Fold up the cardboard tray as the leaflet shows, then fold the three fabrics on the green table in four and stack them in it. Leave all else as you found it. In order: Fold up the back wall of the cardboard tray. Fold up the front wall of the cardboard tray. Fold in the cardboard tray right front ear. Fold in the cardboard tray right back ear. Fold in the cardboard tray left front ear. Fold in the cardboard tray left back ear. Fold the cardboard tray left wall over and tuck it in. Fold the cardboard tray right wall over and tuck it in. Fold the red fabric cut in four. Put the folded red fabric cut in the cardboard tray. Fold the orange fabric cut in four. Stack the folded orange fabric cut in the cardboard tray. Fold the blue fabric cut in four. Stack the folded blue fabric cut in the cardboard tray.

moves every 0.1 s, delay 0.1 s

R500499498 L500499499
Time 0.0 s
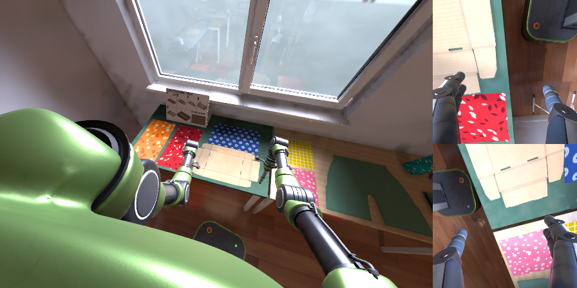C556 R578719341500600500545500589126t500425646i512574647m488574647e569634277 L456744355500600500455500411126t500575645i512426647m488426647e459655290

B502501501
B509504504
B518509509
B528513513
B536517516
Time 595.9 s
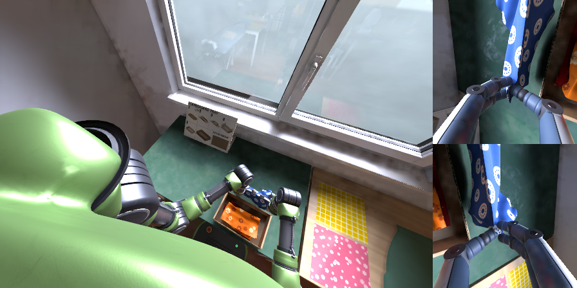C556 R579716299517587546543451576000t500481642i512496644m488495642e553658204 L541716320530587539457549424000t500515642i512504644m488499641e459659267

R497503495499500501500 L496503495499500501500
R493506490497500501500 L493505490497500501500
R491508485496500502500 L490508485496500502500
R490508484496500502500 L489508484496500502500
R489508481496500502500 L488508482496500502500
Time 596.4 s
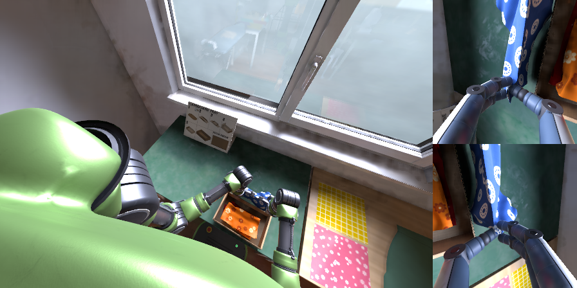C556 R577718295516589542544455578000t500481642i512496644m488495642e552658202 L539718317528589536456545422000t500515642i512504644m488499641e457659265

R488508479496500502500 L488508480496500502500
R487508478497500502500 L487508478497500502500
R487507478497500502500 L487508477497500502500
R487507477497500502500 L487507477497500502500
R487507477497500502500 L487507477496500502500
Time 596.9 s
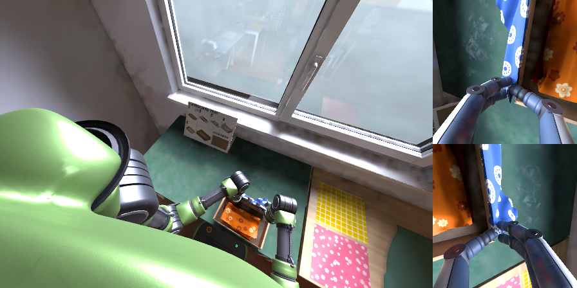C556 R571722285513592537545461580000t500481642i512496644m488495642e551657196 L533722307525592531455539420000t500515642i512504644m488499641e452659263

R487508477496500502500 L487508478496500502500
R488509478495500503500 L487509478495500503500
R488510478495500503500 L487510478495501503500
R488510478495500503500 L488510478494500503500
R488510478495500503500 L487511479495500503500
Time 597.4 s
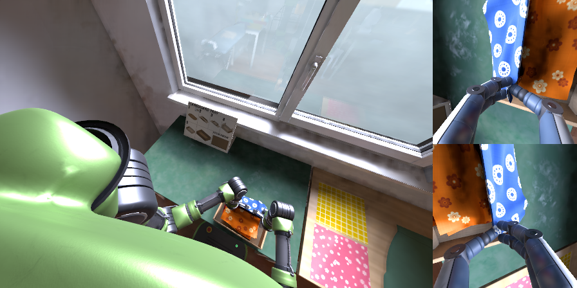C556 R567726277510594532546467582000t500481642i512496644m488495642e550655191 L529726299522594525454533418000t500515642i512504644m488499641e448658261

R488511478494500503500 L487511478494500503500
R488513478493500504500 L487513478493500504500
R487514478492500504500 L488514478492500504500
R487516478491500505500 L488516478491500505500
R488516479491500505500 L488516479491500505500
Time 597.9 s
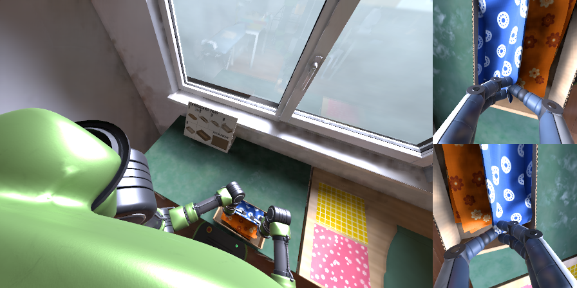C556 R562731268505597522548478585000t500481642i512496644m488495642e551654188 L524732289517597516452522415000t500515642i512504644m488499641e446658260

R490516481492500505500 L489516482492500505500
R492514485493500504500 L491514485492500504500
R493514488493500504500 L493514488493500504500
R494513490494500504500 L494513490493500503500
R496509493495500503500 L496509493
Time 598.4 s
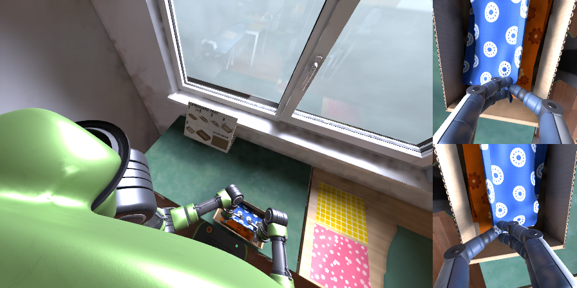C556 R558738262499599512549491587000t500481642i512496644m488495642e551655190 L520738283510599505451509413000t500515642i512504644m488499641e447658261

hold
hold
hold
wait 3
R498501496 L497501496499500501500
R496503492499500501500 L495503493
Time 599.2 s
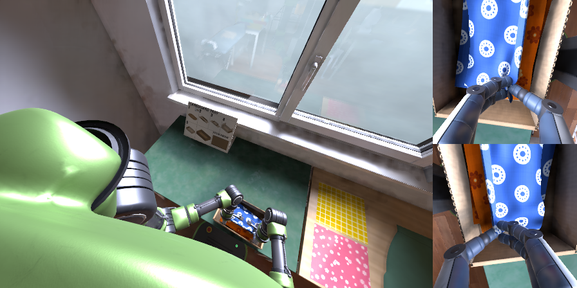C556 R557739260497600509549493587000t500481642i512496644m488495642e551655191 L519739282510599503451507413000t500515642i512504644m488499641e447658261

L495503493498500501500
hold
R499500498
hold
hold
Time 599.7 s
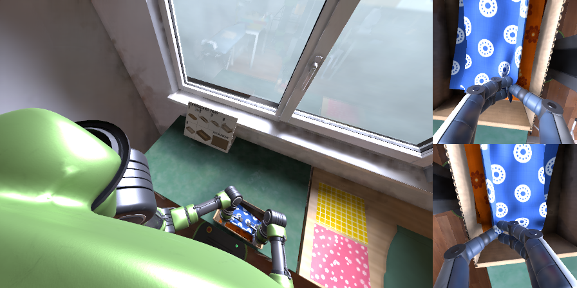C556 R556740258496600508549495587000t500482642i512496644m488495642e551655190 L518740280509600501451505413000t500515642i512504644m488499641e447658261

hold
Rt500519492i500486491m500489494 Lt500483492i500514492m500505498
Rt500509497i500503498m500506500 Lt500494498i500497499m500493502
Rt500496502i500521501m500523503 Lt500508503i500481502m500480505
Rt500491503i500527502m500530504 Lt500513504i500476502m500476505
Rt500487504i500528502m500529504 Lt500517504i500472502m500478504
Rt500492502i500518501m500517502 Lt500509502m500488502
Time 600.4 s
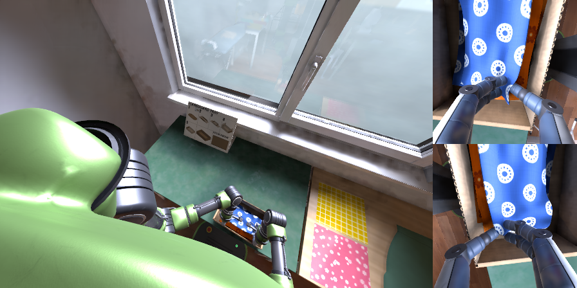C556 R556740258496600508549495587028t500475645i512519646m488520646e551655190 L518740280509600501451505413027t500525645i512483646m488478646e447658261

Ri500508500m500507500 Li500490501m500496501
Ri500501500m500501500
L500499499
R500499500
R499498500 L500498499
R499497499 L499498499501500500500
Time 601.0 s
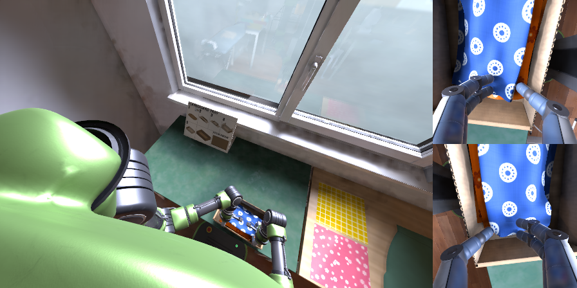C556 R556740258496600508549495587038t500472646i512527646m488526647e551655190 L518740280509600501451505413038t500528646i512473647m488474647e447658261

R499497498501500499500 L499497498
R499496497 L498496498502501499500
R498495497502500499500 L498495497
R497494496502500499500 L498494496502500499500
R497492496503500498500 L498492496503500498500
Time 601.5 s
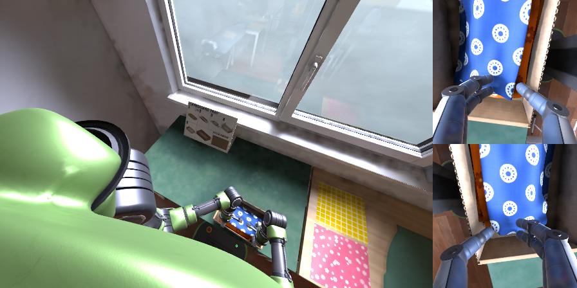C556 R556738257498599510549492587038t500472646i512527646m488526647e551654187 L518738279510599503451508413038t500528646i512473647m488474647e445658260

R497490496504500498500 L497490496504500498500
R498483497506500496500 L498484497507500496500
R499475498510500494500 L499475498510500494500
R500467500513500492500 L500467500513500492500
R501461502515500492500 L501460502515500492500
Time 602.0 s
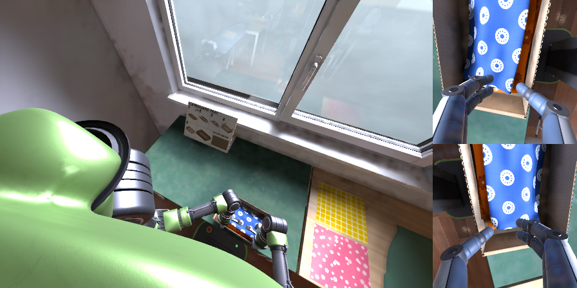C556 R556730257504598520548480585038t500472646i512527646m488526647e552651178 L517730279516598514452520415038t500528646i512473647m488474647e437656259

R502458503516500492500 L502457503516500491500
R503456505516500491500 L503456504516500491500
R502463504513500493500 L502464504513500493500
R501477503508500495500 L501478503
R500490501504500498500
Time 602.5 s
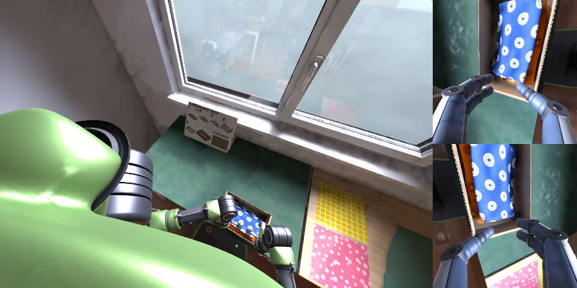C556 R557714259514591539545459579038t500472646i512527646m488526647e556645167 L519714281526591533455541421038t500528646i512473647m488474647e428654260

R500498501 L500498501501500499500
hold
hold
hold
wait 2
R501501500
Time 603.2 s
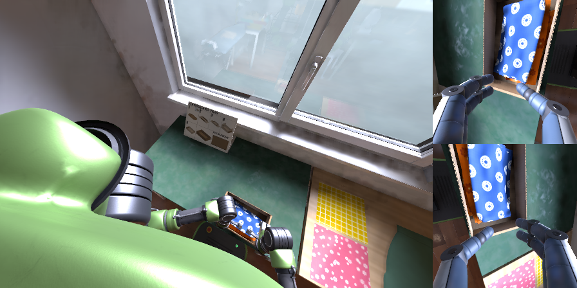C556 R557714259515590540545458579038t500472646i512527646m488526647e556644166 L519714281527590533455542421038t500528646i512473647m488474647e427653260

hold
hold
hold
R505495502501501498500t500496500i500504500m500504500 L496495505502499500500t500503500i500496500m500496500
R510490503502502497500t500488500i500513500m500513500 L491490510504498500500t500512500i500488500m500488500
R514486504503502496500t500480500i500521500m500521500 L487486514505497500500t500520500i500480500m500480500
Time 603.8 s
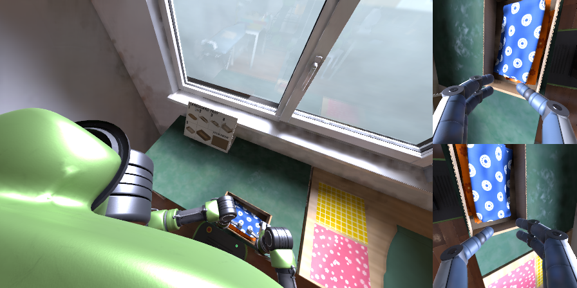C556 R558713260516590541545457578041t500470646i512528647m488528647e555644166 L518713282527590534456543421040t500529646i512472647m488472647e426653260

R514485504503502495500t500474500i500526500m500526500 L486485515506496500500t500526500i500474500m500474500
R514485504503502495500t500472500i500528500m500528500 L486485516506496500500t500527499i500472499m500472499
R515485504503503495500t500472500i500528500m500528500 L487485516506496500500t500528499i500472499m500472499
R516485505503503495500t500482500i500517500m500517500 L487485516506497500500t500521499i500484500m500483500
R515486505503503495500t500489499i500512499m500512499 L487487515506497500500i500488500m500488500
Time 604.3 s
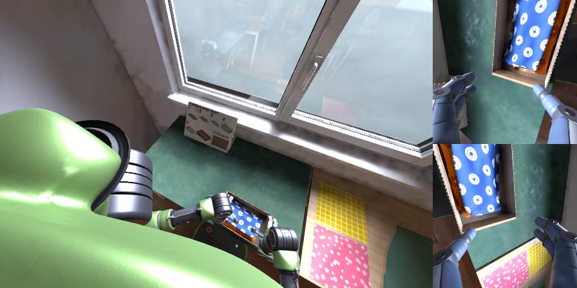C556 R564707261523587544544451575118t500432646i512567647m488567647e552643165 L513707288525587543460549423116t500567646i512434647m488435647e422651257

R510490504 L491490511i500494500m500494500
hold
R502499500501500499500
Rt500499500
hold
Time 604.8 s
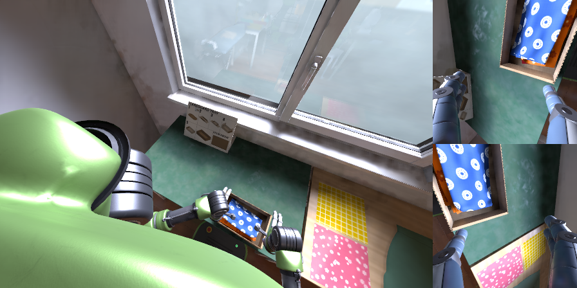C556 R568704263527585545544447573126t500426646i512574646m488574646e551643165 L510704292524585547462553424126t500575645i512425647m488426647e420650255

hold
B497500500
L499500500 B488500500
B474500500
B461500500
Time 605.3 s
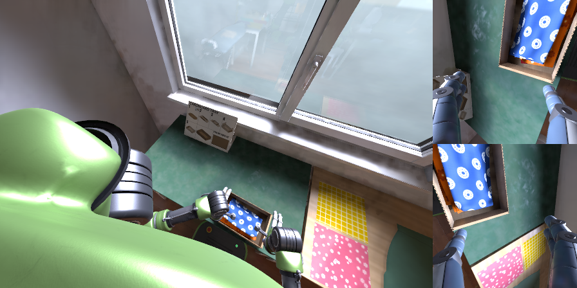C556 R567704261527585545544448573126t500425646i512574646m488574646e549643162 L509704291524585547461552424126t500575645i512425647m488426647e419650253

B450500500
B442499500
B438499500
B438500500
B442500500
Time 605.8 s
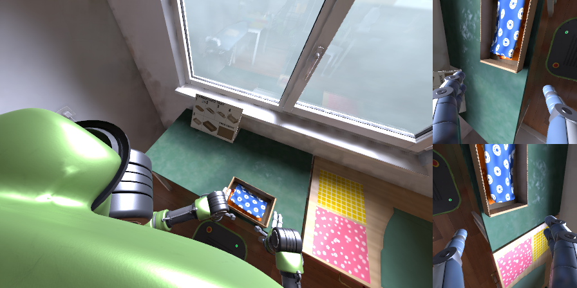C556 R568704263527585546543447573126t500425646i512574646m488574646e552643169 L510704292524585547462553424126t500575645i512425647m488426647e422650259

B448500500
B458499500
B469500500
B483500500
hold
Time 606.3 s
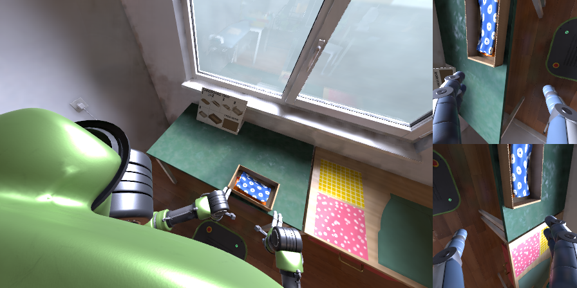C556 R568704264527584546543446573126t500425646i512574646m488574646e552643167 L510704293524585548462553425126t500575645i512426647m488426647e421651258

hold
hold
hold
hold
hold
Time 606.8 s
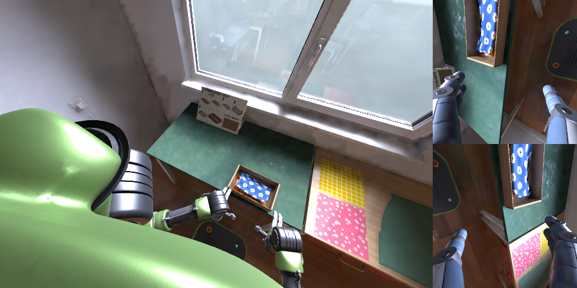C556 R567704262527585546544447573126t500425646i512574646m488574646e550643164 L509704291524585547462553424126t500575645i512426647m488426647e420650255

R499499498
hold
hold
hold
hold
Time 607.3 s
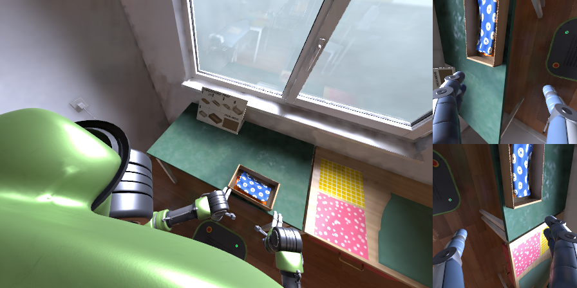C556 R568704262527585546543447573126t500425646i512574646m488574646e551643164 L509704292524585547462553424126t500575645i512426647m488426647e420650255

hold
hold
hold
hold
hold
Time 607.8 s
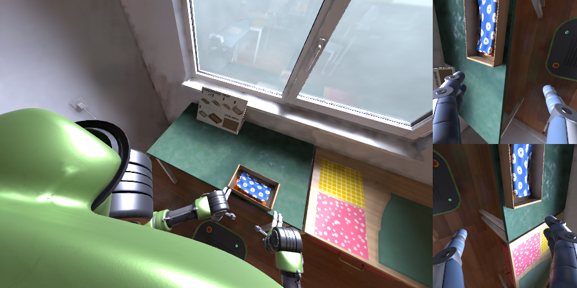C556 R568704263527585546543447573126t500425646i512574646m488574646e551643165 L510704292524585547462553424126t500575645i512426647m488426647e420650256

hold
hold
hold
hold
hold
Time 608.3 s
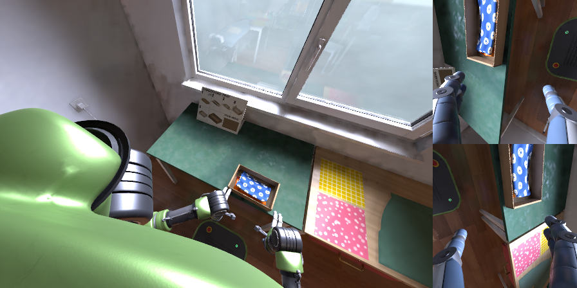C556 R568704263527585546543447573126t500425646i512574646m488574646e551643165 L510704292524585547462553424126t500575645i512426647m488426647e420650255

done
